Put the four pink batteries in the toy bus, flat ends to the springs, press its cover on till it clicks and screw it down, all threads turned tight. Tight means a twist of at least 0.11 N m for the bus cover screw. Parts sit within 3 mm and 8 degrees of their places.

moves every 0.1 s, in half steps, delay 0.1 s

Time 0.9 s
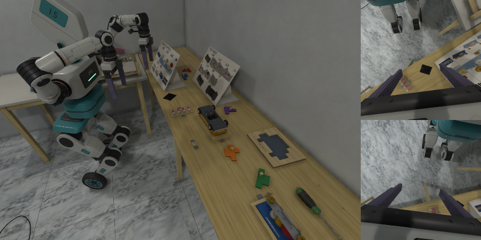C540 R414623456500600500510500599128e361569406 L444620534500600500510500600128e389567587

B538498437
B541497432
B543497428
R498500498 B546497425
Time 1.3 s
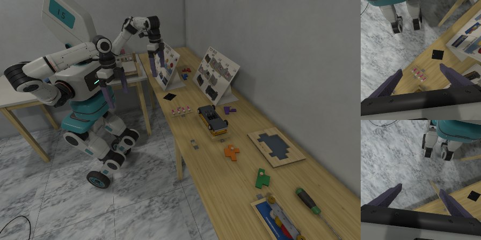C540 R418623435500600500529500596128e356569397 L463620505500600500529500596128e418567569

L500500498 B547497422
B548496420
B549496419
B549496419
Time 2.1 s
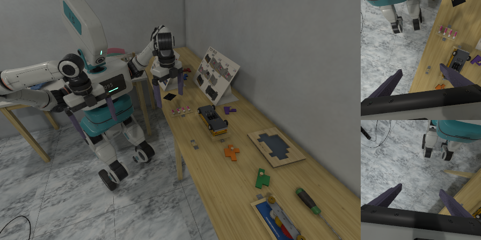C540 R410623384500600500571500571128e337569379 L482620424500600500571500571128e473567502

B540497434
B536498440
B532499446
L500500502 B528499453
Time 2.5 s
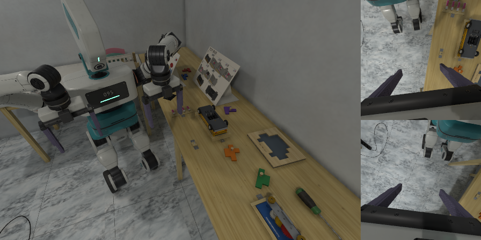C540 R400623365500600500583500556128e327569374 L479620391500600500583500556128e485567468

B524499460
B519499468
R502500502 L502498502 B514500477
B509500485
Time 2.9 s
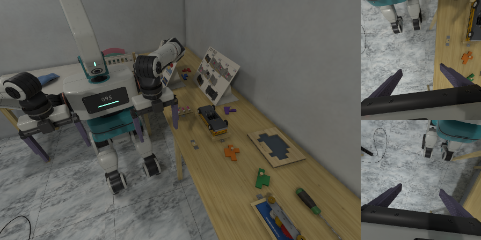C540 R392623355500600500589500546128e320569372 L473621372500600500589500546128e489567446

L502500504 B505500493
L500500502 B506500499
B514500501
B526500500
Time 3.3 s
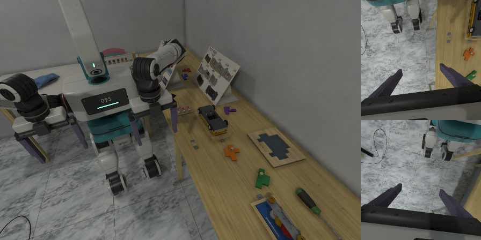C540 R392623353500600500590500544128e320569371 L473620368500600500590500544128e490567440

R502502496 B537500500
B546500500
B554500499
B560500499
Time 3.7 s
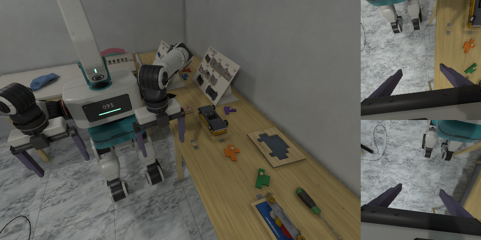C540 R399623337500600500590500544128e326569358 L481620353500600500590500544128e496567427

B564500500
B565500500
B564500500
B562500499
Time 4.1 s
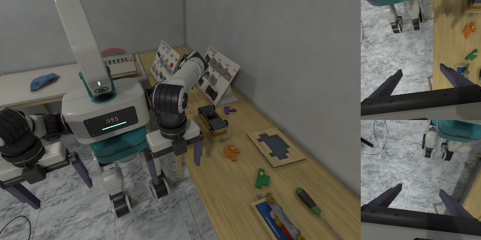C540 R412623312500600500590500544128e338569333 L493620327500600500590500544128e508567402

B558500499
B552500500
B544500500
B535500500
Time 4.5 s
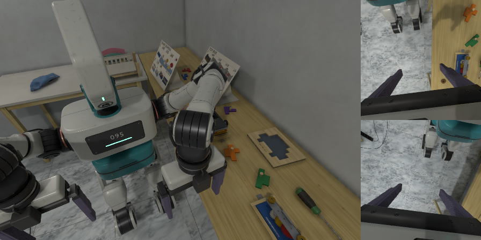C540 R422623289500600500590500544128e350569310 L504621305500600500590500544128e520567379

B524500500
B513500500
B504500501
B500500505
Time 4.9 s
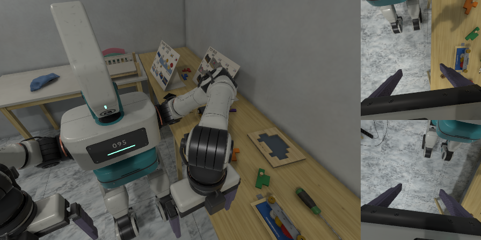C540 R426623281500600500590500544128e355569300 L508621296500600500590500544128e525567368

B500500511
B502500517
B503500523
R502500500 B503500529
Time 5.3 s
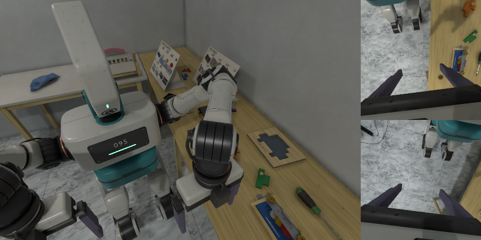C540 R431623281500600500588500547128e357569298 L512620300500600500588500547128e526567371

L502500502 B504500535
B504500541
B504500546
B505500550
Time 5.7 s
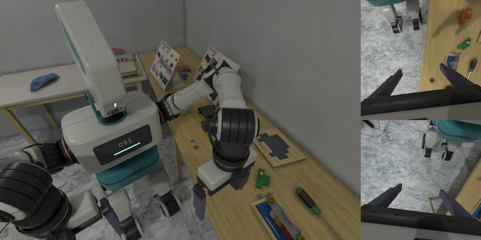C540 R444623281500600500582500557128e369569290 L523621309500600500582500557128e528567381

B505500555
R502500500 B506501560
L500500502 B506501564
B506500568
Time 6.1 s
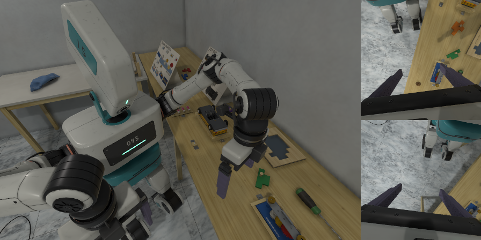C540 R464623285500600500571500570128e388569280 L537620326500600500571500571128e530567397

B506500572
R500500500 B507500575
B507501577
B507501579
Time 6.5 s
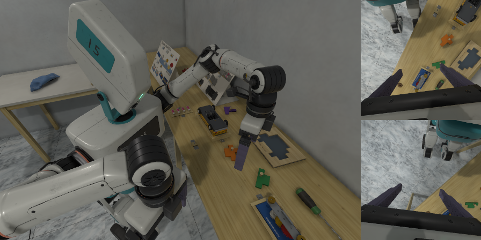C540 R489623294500600500554500584128e414569273 L550620350500600500553500585128e527567417

B507501581
B508500583
B508500584
B508501584
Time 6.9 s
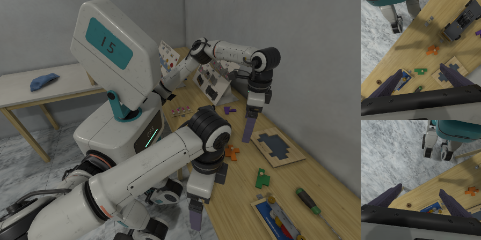C540 R513623311500600500531500595128e446569271 L559620380500600500531500595128e520567439

B507501584
L500500502 B507501584
B507500583
B508500581
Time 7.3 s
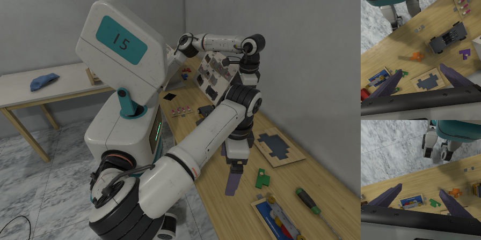C540 R532623333500600500505500600128e478569278 L559620412500600500505500600128e506567460

B508500580
B507501578
B506501575
B506501572
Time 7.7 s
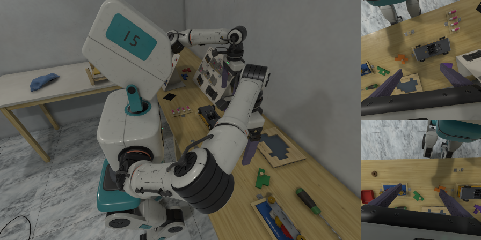C540 R545623359500600500481500598128e506569292 L552621442500600500481500598128e489567475

B506500569
B506500566
L500500498 B506500561
B506500557
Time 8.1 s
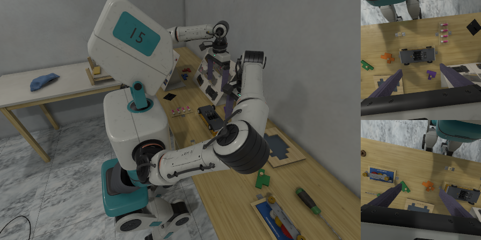C540 R551623382500600500461500592128e526569310 L540621465500600500461500592128e471567485

B505500552
B504500547
R500500498 B503500542
B503500536
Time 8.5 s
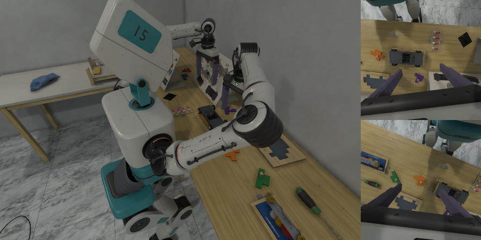C540 R552623400500600500447500585128e540569325 L528621480500600500447500585128e456567489

L502500500 B503500530
B503500525
B502500519
B501501513
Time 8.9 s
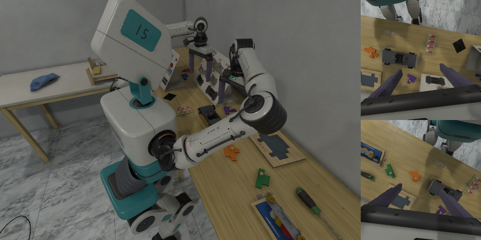C540 R551623411500600500440500580128e547569337 L520621488500600500440500580128e446567491

R500500498 L502500498 B500501507
hold
hold
hold
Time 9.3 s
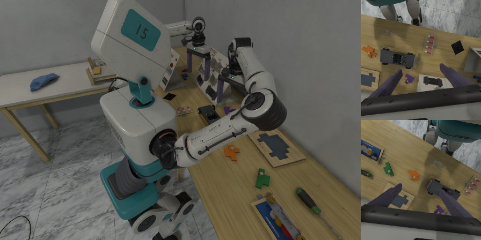C540 R551623412500600500439500579128e547569339 L519621489500600500439500579128e445567491

hold
R505504493 L494500501500490500460
R512512483 L484504500500478500460
R530534462 L462520498500460500460
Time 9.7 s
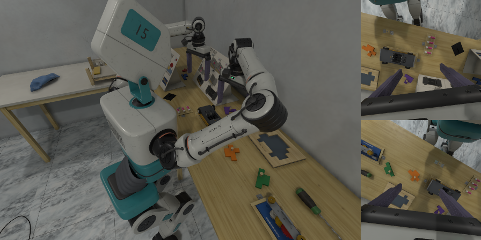C540 R551624411500600500439500579128e548569338 L518621489500600500434500576128e445567491

R546556442 L442538501500446500460
R554572429e518550429 L428560500500440500460e422494525
R554576427e512552430 L421580499498440500460e420512535
R545564438e507548443 L417588497498440500460e423538551
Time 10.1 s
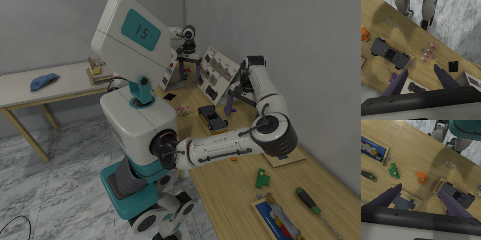C540 R561637398500600500439500579128e551578326 L505631489500600501410500544081e432566495

R535550454 L417590499498438500460e429548550
R521530473 L419590499500438500476e435552544
R511514487 L425590499500440502500e443562543
L439586499498446502500e456560535
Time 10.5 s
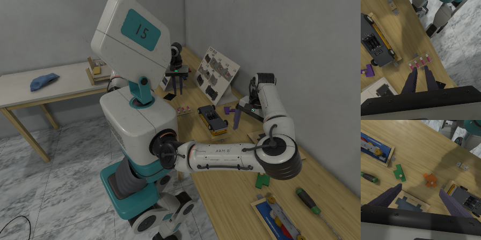C540 R568646389500600500439500579128e553586316 L485654489501600501400501493025e413579508

L456580499498454500500e471556528
L472566499500470500500e486544520
L486550502500484500500e498534514
L496530500e501522510
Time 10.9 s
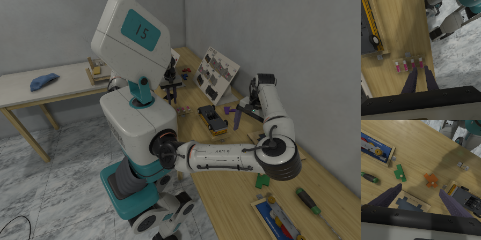C540 R568646389500600500439500579128e553587316 L479667489501600500405501470025e408587512

L500514500e503518508
hold
hold
hold
